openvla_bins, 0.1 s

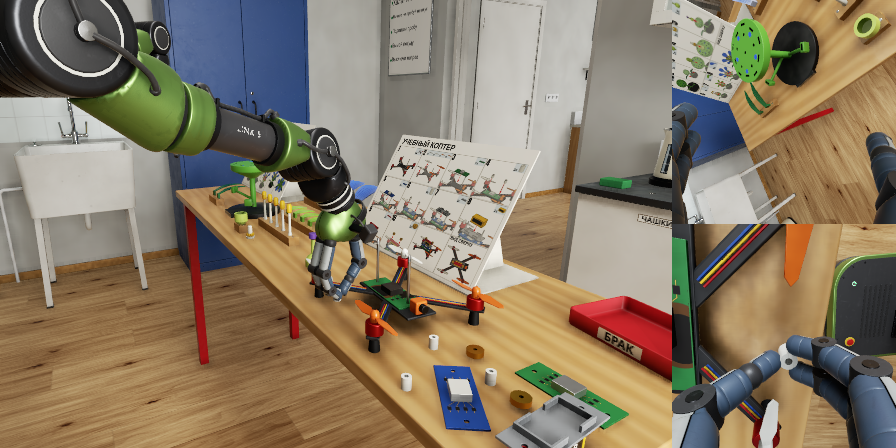R 4 108 761, -4 97 24, -78 12 -62, 4, tips 0 -11 144, 12 10 146, -12 11 145. L -389 -248 1177, 22 48 85, -21 87 -44, 126, tips 0 75 145, 12 -74 147, -12 -74 147. Base. Camera 1148, -1 -96 -27

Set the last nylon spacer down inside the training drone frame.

128 132 129 128 128 128 0 128 128 128 128 128 128 128 128 128 128 128 128 128 128 128 255 128 128 128 128 128 128 128 128 128 128 128 128
